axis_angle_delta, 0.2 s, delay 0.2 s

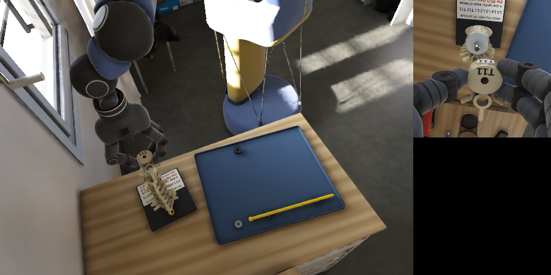R 335 -1035 371, 1 1 -100, 36 93 1, 30, tips 0 -26 176, 15 26 178, -15 26 178. Base. Camera 742 -1154 935, -46 37 -81, 74 67 -11

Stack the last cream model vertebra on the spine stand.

position: -0.9 -1.0 0.0; rotation: -0.92 0.33 0.22 0.9; gripper: 1.5; thumb: 0.0 1.5 -0.5; index: 0.0 -1.1 -0.3; middle: 0.0 -1.3 -0.4
base: 0.0 0.0 0.0
